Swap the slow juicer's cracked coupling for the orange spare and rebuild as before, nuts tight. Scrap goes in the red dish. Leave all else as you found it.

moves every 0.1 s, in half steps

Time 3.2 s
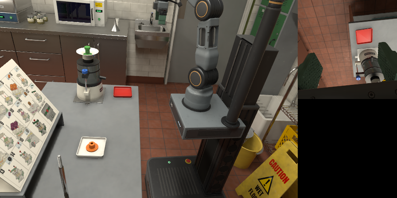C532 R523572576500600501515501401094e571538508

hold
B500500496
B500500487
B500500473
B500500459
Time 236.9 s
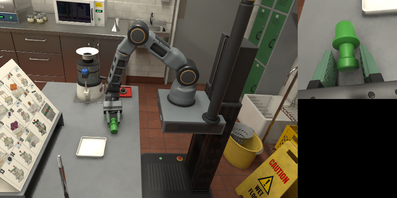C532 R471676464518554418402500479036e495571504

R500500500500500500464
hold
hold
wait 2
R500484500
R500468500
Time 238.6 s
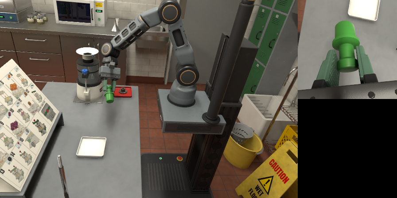C532 R464635476505579438410477464030e527543504

R472430540525488524500
R470432544527488524500
R468432548527486524500
R467432550527486521500
R467434550527486521500
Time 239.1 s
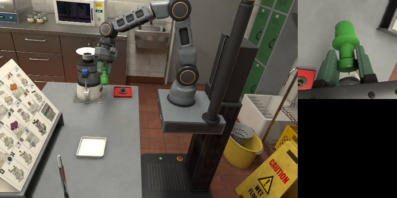C532 R456617488493591459420470447030e537539504

R465436551527486521500
R464440552529484520500
R464442555530484518500
R461442558530484518500
R459444559529486517500
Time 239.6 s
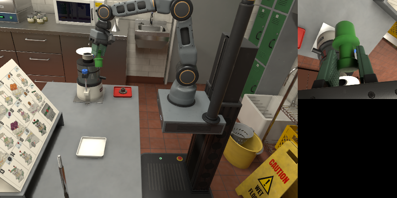C532 R447601503480597483434474429030e540539505

R459450562531486515500
R456452565531484515500
R456456568531484515500
R453460570532486514500
R452470574531486513500
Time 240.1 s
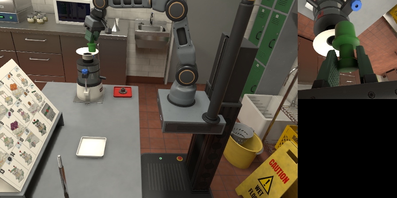C532 R435588520468595507448488416030e535540506

R452480574529488511500
R455504569521492508500
R464526555513494505500
R477542532
R492544512
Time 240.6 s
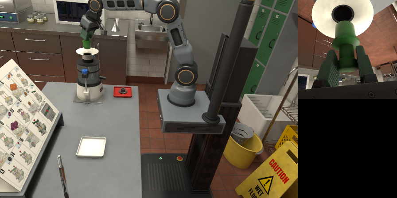C532 R425592536462590519455500411030e527544510

R500540500501500501500
R501532499
R501520499
hold
hold
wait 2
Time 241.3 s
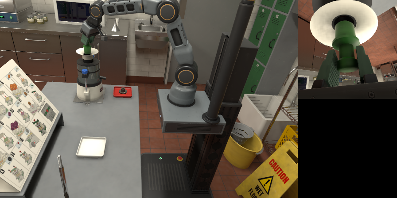C532 R425598536461590520455500411030e527544510

R499506501
R498514504
R500522503
R501526501
R501526499
